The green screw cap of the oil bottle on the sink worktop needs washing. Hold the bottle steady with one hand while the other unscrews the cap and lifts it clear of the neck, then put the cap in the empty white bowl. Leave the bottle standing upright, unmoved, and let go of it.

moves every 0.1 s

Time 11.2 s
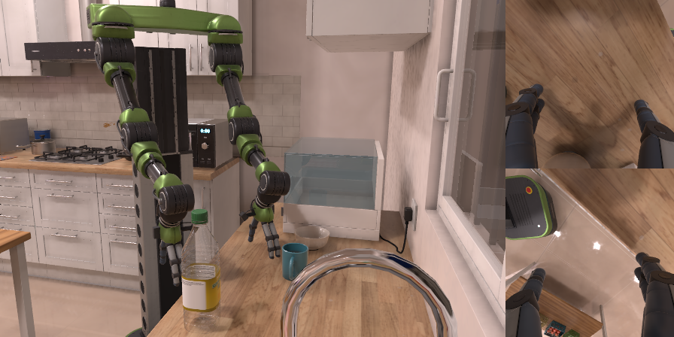C512 R442633523500600500550500413126t500425646i512574647m488574647e410547579 L508633566500600500450500586126t500575645i512426647m488426647e492547629

R499499502t500501500i500499500m500499500 L499499502t500499500i500501500m500501500
R502496498499497500500t500509500i500491500m500491500 L496496496498499501500t500495500i500505500m500505500
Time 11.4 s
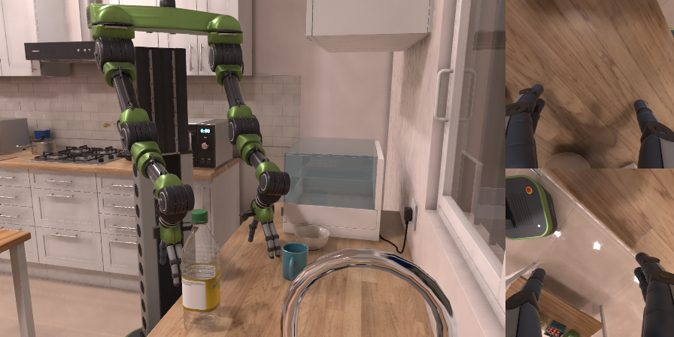C512 R442633523500600500550500414126t500426646i512572647m488572647e410547579 L508633566500600500450500586126t500574646i512427647m488427647e492547629

R507492492498493499500t500512500i500488500m500488500 L490493487496496504500t500495500i500505500m500505500
R513486485497487498500t500511499i500489499m500489499 L482488476492494507500t500495500i500505500m500505500
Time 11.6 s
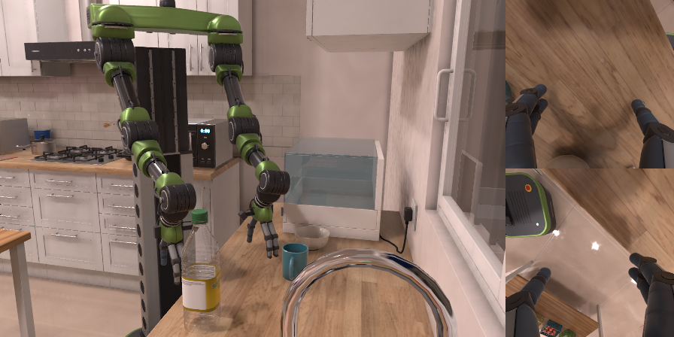C512 R444632522501600499554499416110t500435646i512563647m488563647e411545578 L506632564498600497448501585122t500570646i512431647m488431647e492547629

R518479479497482498500t500510499i500490499m500490499 L476484468489491509500t500497500i500502500m500502500
R520472476497479498500t500511500i500489500m500489500 L473481463486490511500t500493502i500505501m500505501
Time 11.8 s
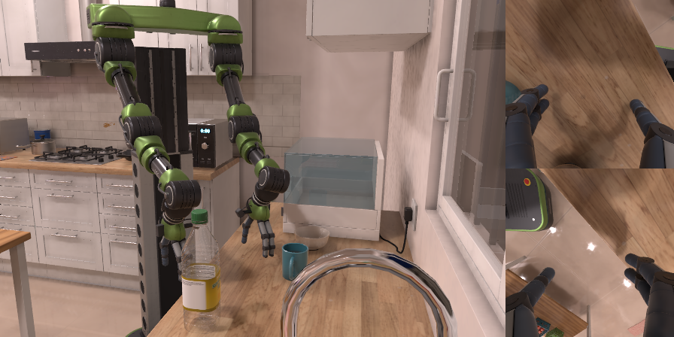C512 R447628517502600497563497422098t500441645i512557646m488557646e414542575 L502629557493599491443503582118t500568646i512433647m488433647e492546627

R521467476497477499500t500512500i500488500m500488500 L474480462484489512500t500498500i500502500m500502500
R521464478497476499500t500512500i500488500m500488500 L476481462483489512500t500494501i500505501m500505501
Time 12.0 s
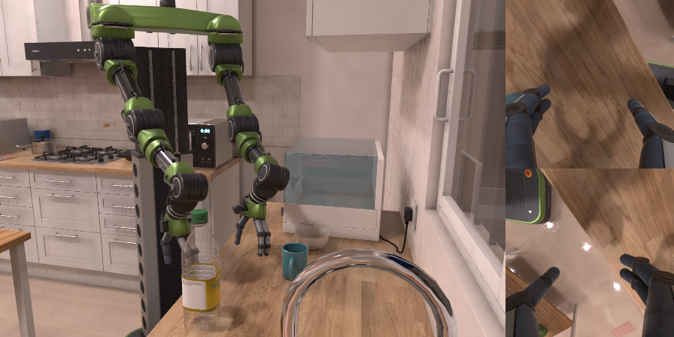C512 R451623513503600496573495432083t500449645i512549647m488549647e417536572 L497626550487597481438506578113t500565646i512435647m488435647e492546627

R520460479497476499500t500512500i500488500m500488500 L478482463483488512500t500502499i500499499m500499499
R519458480497476499500t500502500i500499500m500499500 L480482464482488511500t500496501i500503501m500503501
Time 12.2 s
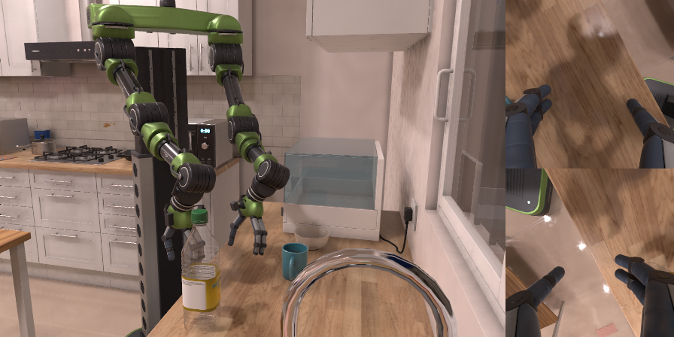C512 R454617508505600495582493443070t500456645i512543647m488543647e420531570 L493623543482594471432509572111t500564646i512436647m488436647e491546628

R519456481497477500500t500509500i500493500m500493500 L482482464482488511500t500503499i500498499m500498499
R518455482497477500500t500504500i500496500m500496500 L483483465481487511500
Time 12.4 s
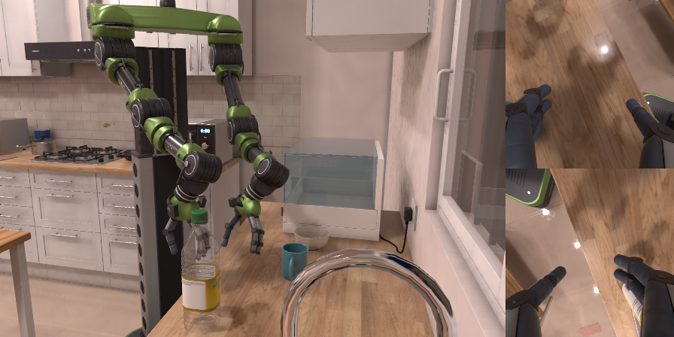C512 R458609505506600494589492455065t500459646i512541647m488541647e423528569 L490620537478589460426512566111t500564646i512436647m488436647e491547628

R517454482497478500500t500508499i500493499m500493499 L485483465481487511500
R515455483497478500500t500518496i500485498m500485498 L486485467482487510500
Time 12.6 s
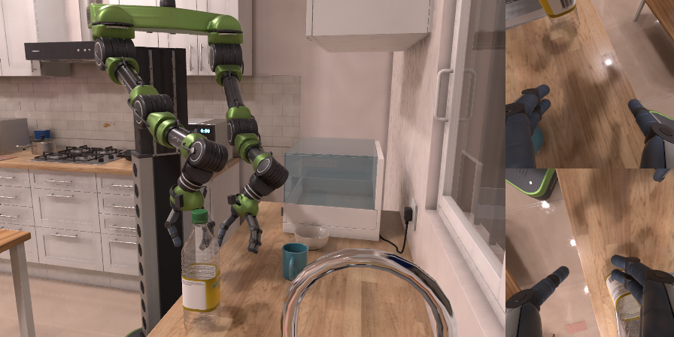C512 R461602501507600494594492467057t500463645i512537646m488537646e425525568 L487618530476583449420514559114t500566646i512435647m488435647e491548630

R514454482497479501500t500500501i500499500m500499500 L486484467482487510500
R512454483497479501500t500494501 L486484468482487510500
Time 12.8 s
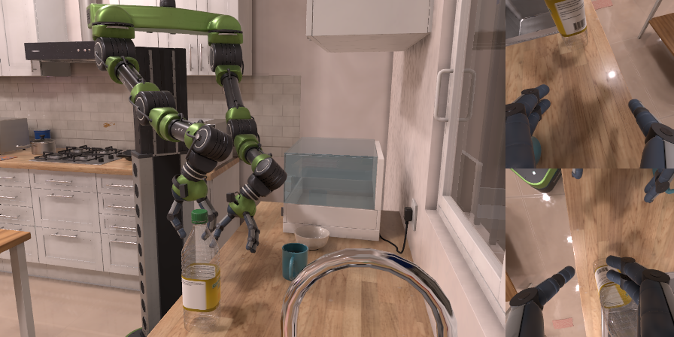C512 R464594497507600493598492480049t500467645i512533646m488533646e426522568 L485615524476576439415514551115t500566646i512434646m488434646e490549630

R510454482497479501500 L487483469481486510500
R508455482496479502500 L487483470481486510500
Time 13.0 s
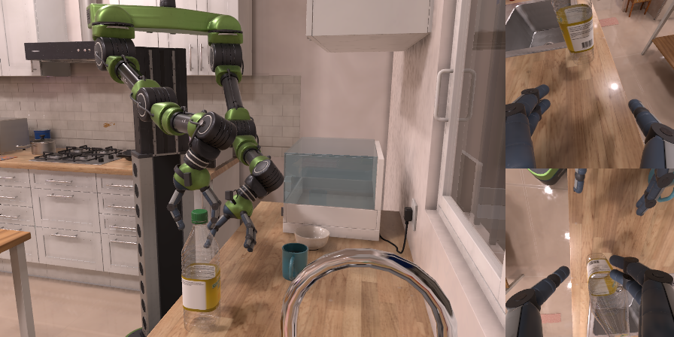C512 R465587494507599492599492492058t500461645i512537646m488537646e427519567 L483612518477567430411514543115t500567646i512434646m488434646e489550631

R506455481495479502500t500499500 L487482471482486510500
R505456480495479502500 L486480471482486510500
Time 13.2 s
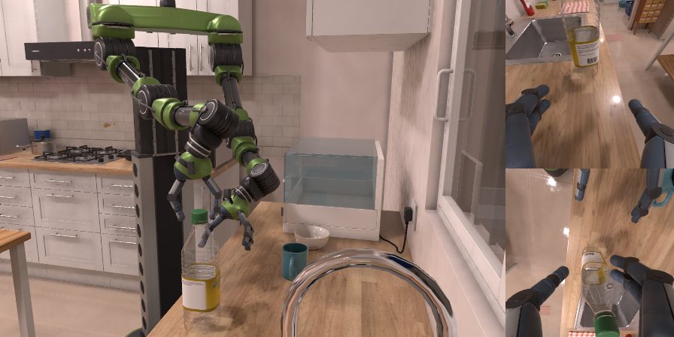C512 R467579490507599491600493505059t500461645i512537646m488537646e428517567 L480609513479558421407512534115t500567646i512434646m488434646e488551632

R503456478494479502500 L485480472482486510500
R502458476493479503500 L484479473482486509500
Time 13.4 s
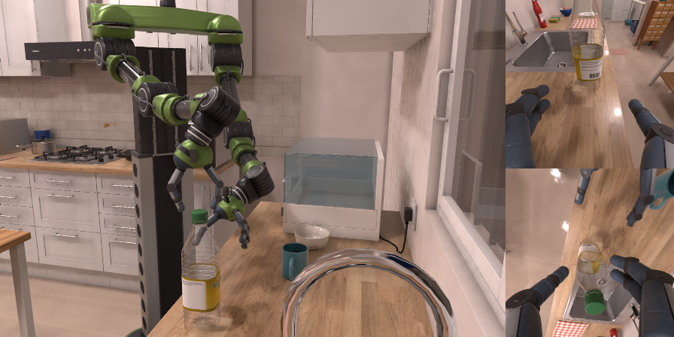C512 R467572486507599488598495518059t500461645i512537646m488537646e429516566 L478605507483549414404510525115t500567646i512434646m488434646e486552632

R501461474492479502500 L483477475482485509500
R501466474492480501500 L483477477484486508500
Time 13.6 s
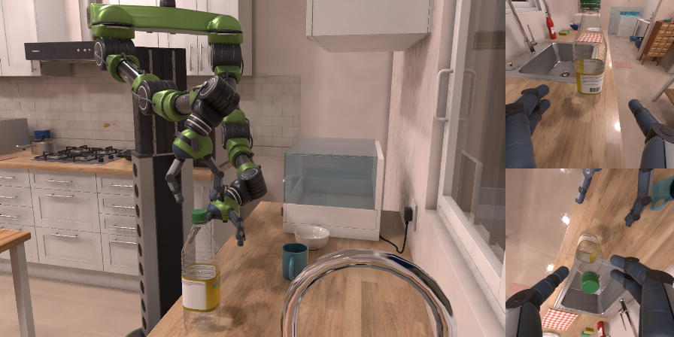C512 R468566481508599485595497530059t500461645i512537646m488537646e429514565 L475601502488539409401506515115t500567646i512434646m488434646e484552632

R501472475492481500500 L485478480486487508500
R501480479493484500500 L488481484489489506500
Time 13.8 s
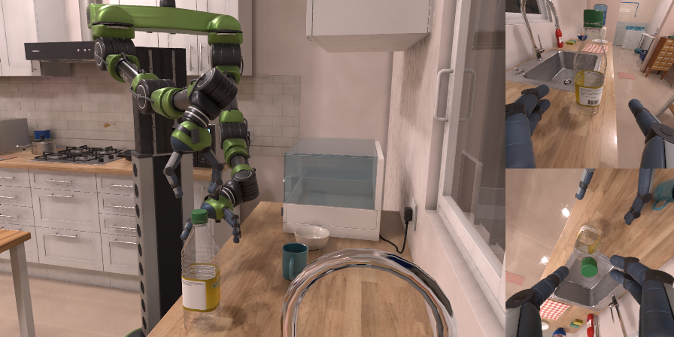C512 R468561476509598482591499540059t500461645i512537646m488537646e428513565 L473597499494532405400503508115t500567646i512434646m488434646e482552632

R501486484495488500500 L491485489492492504500
R501492490496492499500 L495490495495495502500
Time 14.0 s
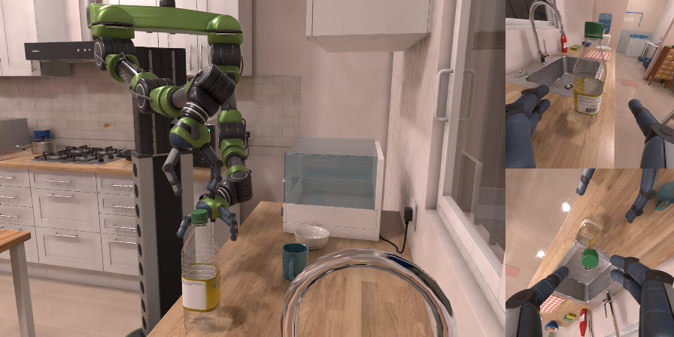C512 R468559473511597480588500547059t500461645i512537646m488537646e428513564 L471595496497528404400501503115t500567646i512434646m488434646e480552632

hold
L499497501
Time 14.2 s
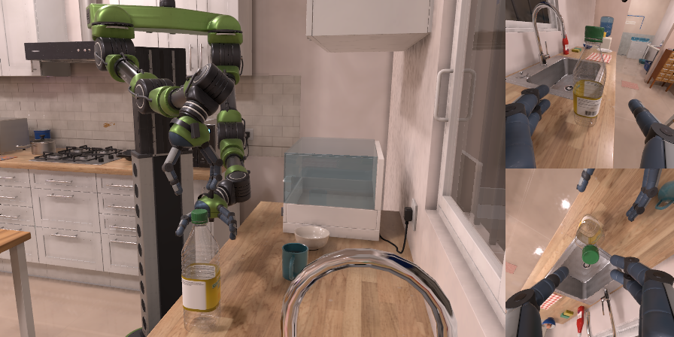C512 R468559472512597479587500549059t500461645i512537646m488537646e428513564 L471594496498526404400500502115t500567646i512434646m488434646e480552632

hold
R499499502500500500500
